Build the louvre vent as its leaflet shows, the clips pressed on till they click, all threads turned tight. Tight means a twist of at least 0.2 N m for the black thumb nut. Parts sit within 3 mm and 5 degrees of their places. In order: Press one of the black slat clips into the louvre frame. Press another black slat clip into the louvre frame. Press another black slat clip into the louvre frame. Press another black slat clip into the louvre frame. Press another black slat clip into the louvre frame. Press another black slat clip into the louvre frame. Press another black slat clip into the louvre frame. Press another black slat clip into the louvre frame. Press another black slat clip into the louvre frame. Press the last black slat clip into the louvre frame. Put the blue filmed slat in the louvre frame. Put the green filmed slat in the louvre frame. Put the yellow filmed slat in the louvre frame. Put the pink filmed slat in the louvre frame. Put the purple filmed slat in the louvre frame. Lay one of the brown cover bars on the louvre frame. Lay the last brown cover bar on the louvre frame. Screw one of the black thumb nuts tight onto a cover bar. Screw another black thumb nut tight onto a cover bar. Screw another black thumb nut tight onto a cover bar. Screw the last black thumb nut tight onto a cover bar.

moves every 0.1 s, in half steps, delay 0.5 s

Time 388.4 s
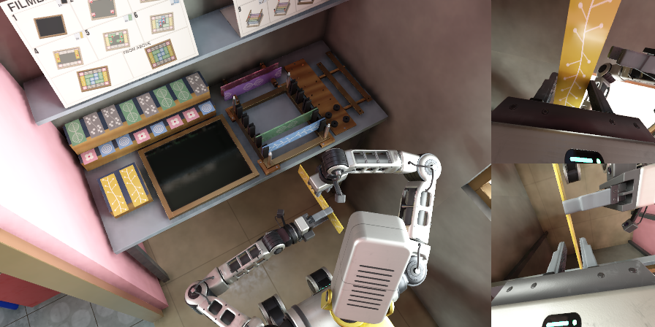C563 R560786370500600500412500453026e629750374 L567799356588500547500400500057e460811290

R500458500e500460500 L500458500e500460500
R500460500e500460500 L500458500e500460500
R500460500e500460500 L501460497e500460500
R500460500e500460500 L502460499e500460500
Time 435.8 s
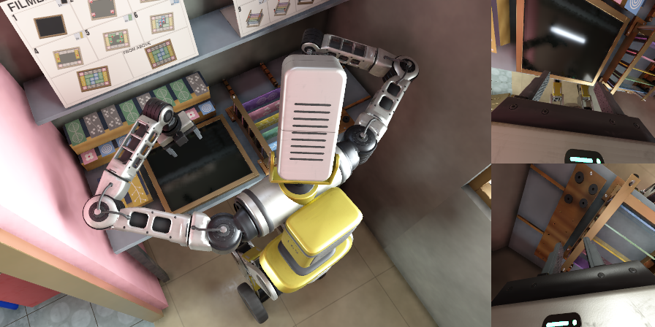C563 R562764468521597510481514403039e618722440 L451752396519598510581479555085e410716328

R547558497487442499500
R530538498491462500500
R515520500496480500500
hold
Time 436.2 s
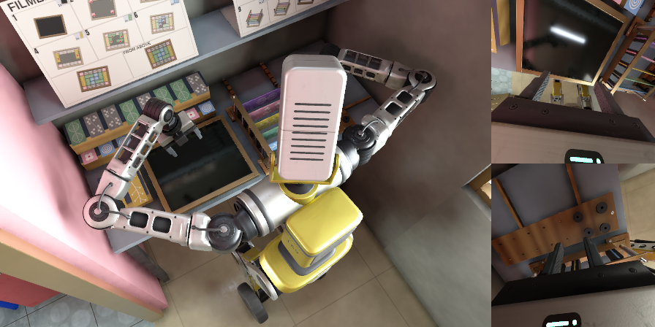C563 R574780468518598506536500407039e630725430 L451752396519598510581479555085e410716328

hold
hold
R497512499
R497526499
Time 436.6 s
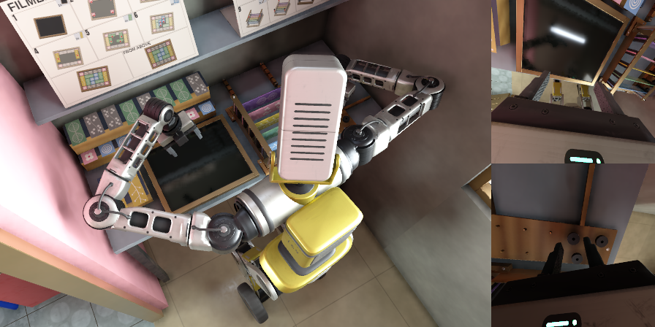C563 R586795467516599503576490436039e634725424 L451752396519598510581479555085e410716328

R500530500
R500524500
R500514500
hold
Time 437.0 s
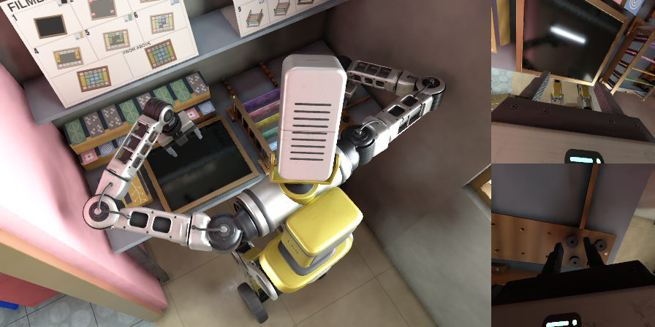C563 R587796467516599502578489439039e634725424 L451752396519598510581479555085e410716328

hold
R500500500502500499461
hold
hold
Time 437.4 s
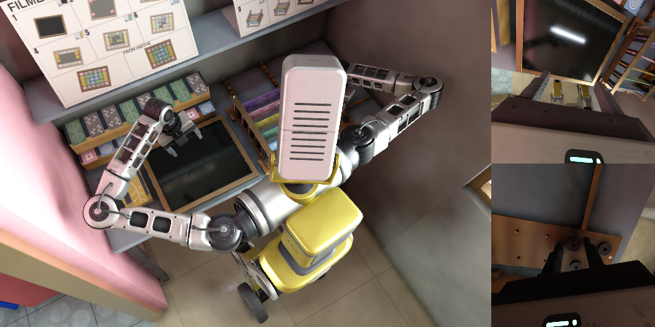C563 R587801467516599502578489439039e634725425 L451752396519598510581479555085e410716328

hold
hold
hold
R497478499496484502500
